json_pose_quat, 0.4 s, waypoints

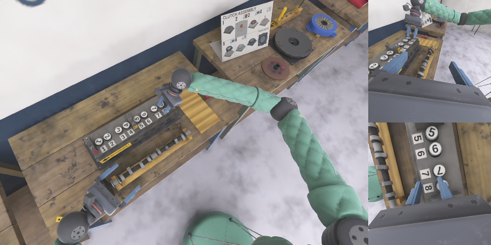R 859 -114 142, 7 43 -90, 100 0 8, 40. L 648 189 242, 23 -94 -26, -97 -21 -11, 106. Base. Camera 481 118 983, 28 -30 -91, -59 -80 8
{"right": {"position": [0.859, -0.114, 0.142], "rotation": [0.129, -0.682, -0.696, -0.183], "gripper": 0.040}, "left": {"position": [0.648, 0.189, 0.242], "rotation": [0.349, 0.597, -0.523, 0.499], "gripper": 0.106}, "base": [0.000, 0.000, 0.000]}

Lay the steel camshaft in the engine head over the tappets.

{"right": {"position": [0.772, -0.091, 0.137], "rotation": [-0.050, -0.667, -0.708, -0.224], "gripper": 0.036}, "left": {"position": [0.646, 0.182, 0.186], "rotation": [0.166, 0.606, -0.641, 0.441], "gripper": 0.036}}
